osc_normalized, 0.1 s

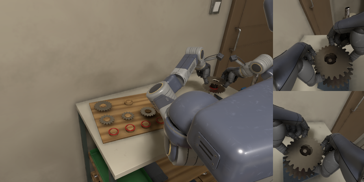R 540 -299 918, 25 30 -92, 88 -46 9, 11, tips 18 28 106, 18 66 108, 6 44 74, -10 40 66, -22 39 60. L 579 -241 920, -16 -29 -94, -73 67 -8, 11, tips 18 -28 106, 17 -66 108, 6 -44 74, -10 -40 66, -21 -39 60. Base. Camera -189 441 1405, 81 -30 -51, -32 -95 4

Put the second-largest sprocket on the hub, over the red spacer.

[0.005, 0.012, -0.011, -0.015, -0.025, -0.005, 0.78, 0.000, 0.000, 0.000, 0.000, 0.000, 0.000, 0.000, 0.000, 0.000, 0.000, 0.000, 0.000, 0.000, 0.000, 0.000, 0.013, 0.003, -0.004, -0.010, -0.026, -0.015, 0.78, 0.000, 0.000, 0.000, 0.000, 0.000, 0.000, 0.000, 0.000, 0.000, 0.000, 0.000, 0.000, 0.000, 0.000, 0.000, 0.000, 0.000, 0.000]
